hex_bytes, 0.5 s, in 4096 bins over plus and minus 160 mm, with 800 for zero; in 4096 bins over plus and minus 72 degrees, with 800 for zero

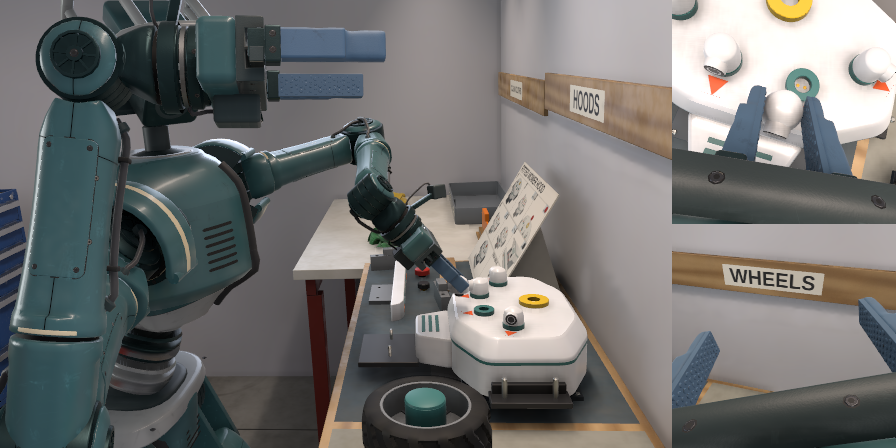R 17 6 528, 99 7 9, 11 -25 -96, 110. L 182 371 1037, 67 74 0, 0 0 -100, 29. Base. Camera 550, -2 24 97, 100 7 0

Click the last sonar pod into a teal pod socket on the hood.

8008008008008008000007E48B185B8077FF7FDFFA800800800
